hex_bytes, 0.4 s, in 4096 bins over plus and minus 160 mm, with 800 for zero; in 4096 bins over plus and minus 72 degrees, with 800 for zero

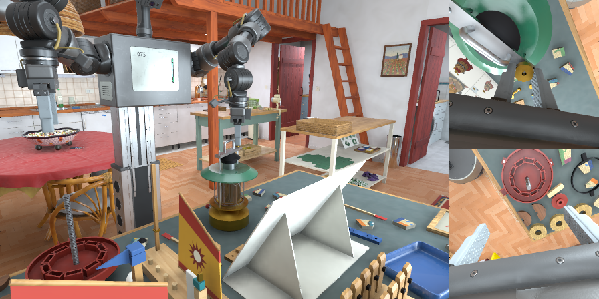R -385 91 616, 0 100 0, 44 0 -90, 110. L 45 207 954, 0 100 0, 8 0 100, 25. Base. Camera 490, 0 24 97, 100 0 0

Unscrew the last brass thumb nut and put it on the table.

8008008008008008000007FE7FA7FF80080229BFFF800800800
